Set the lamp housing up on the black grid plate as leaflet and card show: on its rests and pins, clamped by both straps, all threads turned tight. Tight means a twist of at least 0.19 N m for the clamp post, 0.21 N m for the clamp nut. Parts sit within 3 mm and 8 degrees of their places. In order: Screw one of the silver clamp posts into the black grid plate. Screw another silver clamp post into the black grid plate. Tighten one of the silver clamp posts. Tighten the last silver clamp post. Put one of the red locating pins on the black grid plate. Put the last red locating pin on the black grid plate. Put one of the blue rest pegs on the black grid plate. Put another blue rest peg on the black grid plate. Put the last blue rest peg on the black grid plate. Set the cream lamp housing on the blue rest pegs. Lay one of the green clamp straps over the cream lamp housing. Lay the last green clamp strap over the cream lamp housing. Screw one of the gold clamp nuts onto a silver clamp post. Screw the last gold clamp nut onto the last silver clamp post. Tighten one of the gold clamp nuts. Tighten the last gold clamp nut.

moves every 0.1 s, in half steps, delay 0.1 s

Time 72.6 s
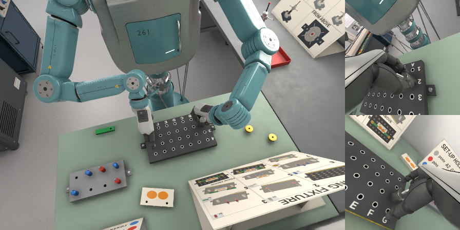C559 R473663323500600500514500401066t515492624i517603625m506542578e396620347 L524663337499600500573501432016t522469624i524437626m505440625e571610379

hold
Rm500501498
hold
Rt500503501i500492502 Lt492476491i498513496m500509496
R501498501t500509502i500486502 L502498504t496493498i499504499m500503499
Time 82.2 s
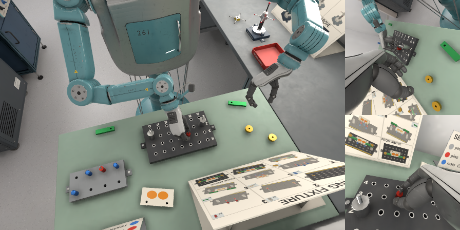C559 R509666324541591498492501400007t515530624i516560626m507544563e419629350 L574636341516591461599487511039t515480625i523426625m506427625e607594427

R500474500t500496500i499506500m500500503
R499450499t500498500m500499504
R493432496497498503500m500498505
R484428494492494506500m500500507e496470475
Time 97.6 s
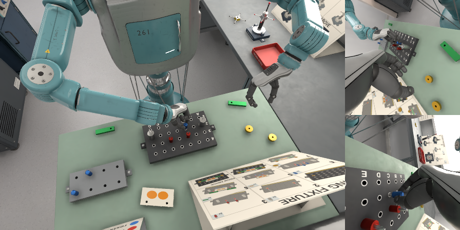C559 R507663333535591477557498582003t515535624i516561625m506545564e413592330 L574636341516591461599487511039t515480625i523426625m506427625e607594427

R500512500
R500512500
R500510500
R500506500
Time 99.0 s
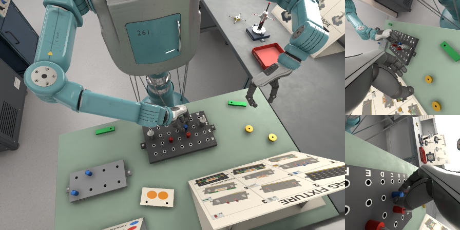C559 R507665333535591477557498582008t516531624i516565625m506545564e413593330 L574636341516591461599487511039t515480625i523426625m506427625e607594427

R490434493500504500500t500497500m500497505e480450493
R475428489500508500500m500499504e467446495
R455442478500516500500m500500503
R434462468500522500500m500500502
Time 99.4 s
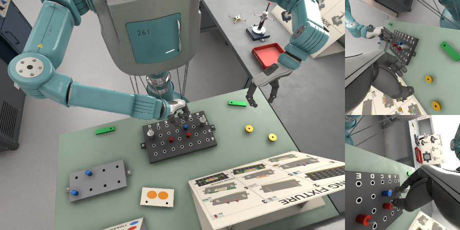C559 R503651331534591475561499579011t516528624i516566625m506543568e406582330 L574636341516591461599487511039t515480625i523426625m506427625e607593427

R418482459499528501500t500499500m500500502
R408496456499530501500m500500502e418474523
R405500453499532501500m500500502
R404500452500534500500m500500502
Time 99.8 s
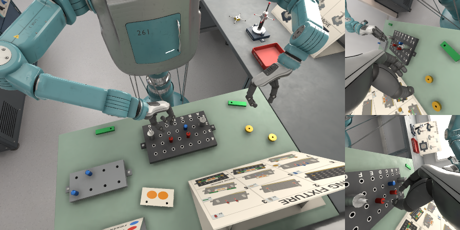C559 R485648322528590468576500565012t515528624i516566625m506543570e388577334 L574636341516591461599487511039t515480625i523426625m506427625e607593427

R404502452500534500500m500500502
R404502452500532500500m500500502e427492542
R405500453501532501500m500500502e434492543
R407500451503532500500m500501502e443496543
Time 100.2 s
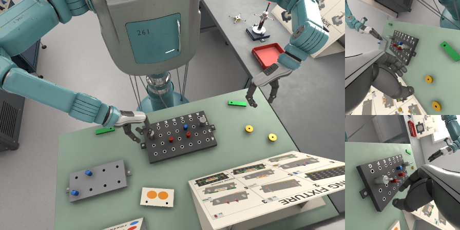C559 R464648311520590462589499545012t515527624i516566625m506543573e373576343 L574636341516591461599487511039t515480625i523426625m506427625e607593427

R409500451507532501500
R414500455511530502500
R421500456519528503500
R425498457523526504500
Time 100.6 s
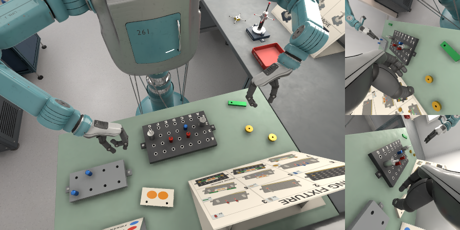C559 R445648302510593465597498523012t515527624i516566625m506544574e364576350 L574636341516591461599487511039t515480625i523426625m506427625e607593427

R430500459526524504500
R431500460529522504500
R433500461529522504500e509496490
R437506462529522504500
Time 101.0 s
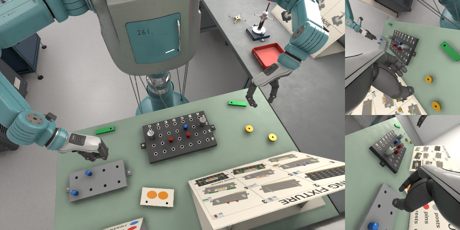C559 R430648294503598483600497506012t515527624i516566625m506544574e364577350 L574636341516591461599487511039t515480625i523426625m506427625e607593427

R446522468524520503500
R458542475519514503500
R474558484510508504500
R488564492504504501500
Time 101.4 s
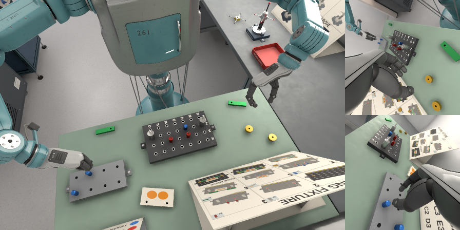C559 R419654288500600499600499493012t515527624i516566625m506544574e369581347 L574636341516591461599487511039t515480625i523426625m506427625e607594427

R497558497
R499546499
R500526500
hold
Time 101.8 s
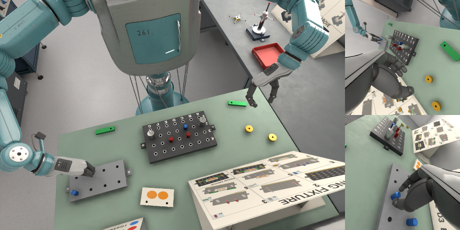C559 R418665288500600500600500492012t515527624i516566625m506544574e371586345 L574636341516591461599487511039t515480625i523426625m506427625e607594427

hold
hold
Rt500502500i500498500
Rt500504500i500496500
hold
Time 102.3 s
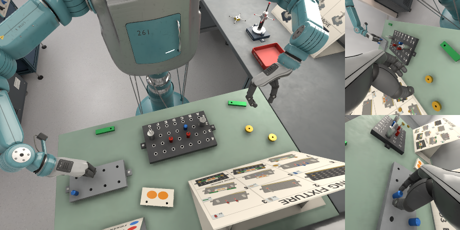C559 R418666288500600500600500492010t516529624i516564625m506544574e371586345 L574636341516591461599487511039t515480625i523426625m506427625e607594427

R501500501t500504500i500496500
Rt500503500i500496500e503492497
Rt499503500i500496500
Rt499500500i500499500
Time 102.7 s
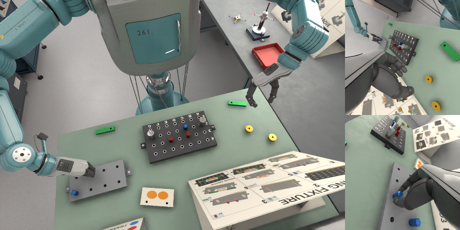C559 R418666288500600500600500492005t515532624i516561626m506544574e371585345 L574636341516591461599487511039t515480625i523426625m506427625e607593427

R500502500t500504499i500496499m500500499
Rt501508497i501492497m500500497
Rt501510497i501491497
R500496500m500500497
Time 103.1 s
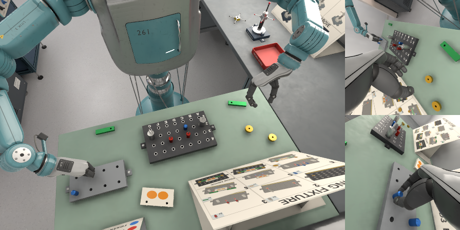C559 R418666288500600500600500492003t515533624i516559625m506544572e372585345 L574636341516591461599487511039t515480625i523426625m506427625e607593427

R500474500t501510497i501491497m500500497
R500450500500502500500m500500497
R507430501500504500500m500500497
R521424503500506500500
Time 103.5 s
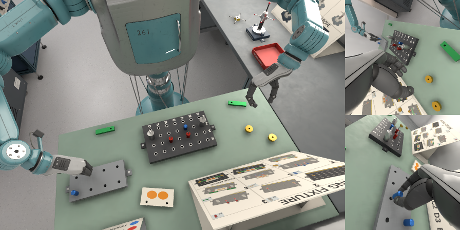C559 R419657288500600500600500491003t515533624i516559625m506544569e369581347 L574636341516591461599487511039t515480625i523426625m506427625e607593427

R543436506500510500500m500500497
R563456508500516500500e503466497
R584478508501522499500m500500497
R598492510501526499500
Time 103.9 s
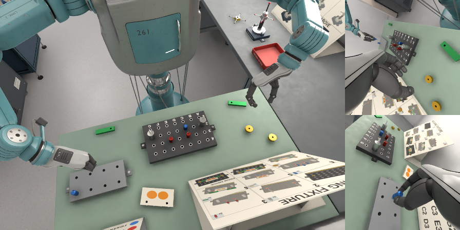C559 R432647289500600500598500480003t515533624i516559625m507544566e369574346 L574636341516591461599487511039t515480625i523426625m506427625e607593427

R604500513500528500500m500500497
R606498514500530500500
R604498518500530500500e553470467
R603500523501530499500e559482467
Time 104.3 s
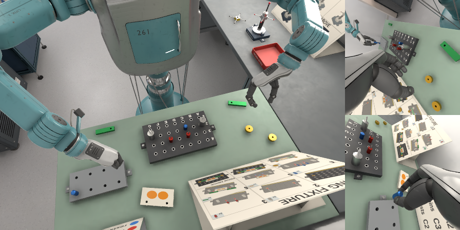C559 R454647292499600500592501460003t515533624i516559625m507544563e379568339 L574636341516591461599487511039t515480625i523426625m506427625e607594427

R600500533501530499500e551502473
R594500541500530500500e548514476
R589500553499530499500e550520477
R587498559499530499500
